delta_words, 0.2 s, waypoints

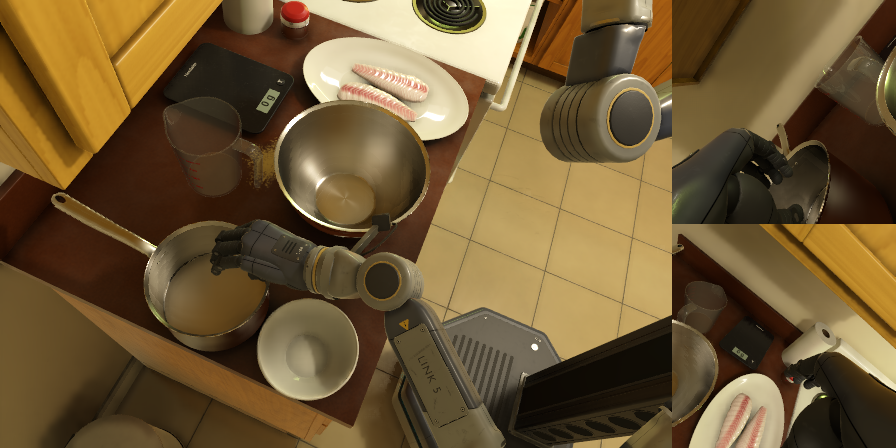R 212 447 633, 0 100 0, -92 0 39, 96, tips 15 -12 123, 21 106 124, 4 106 125, -13 107 122, -28 104 102. L -70 668 277, -52 85 2, 75 47 -48, 30, tips 15 -24 124, 21 -69 126, 4 -69 125, -12 -70 122, -28 -72 109. Camera 802, 8 89 46, 100 -9 0

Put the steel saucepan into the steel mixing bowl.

R right 0 tipaway 0 L right 7 up 1 ccw 4 open 1t501500500i500499500m500500501r500500500l500500500
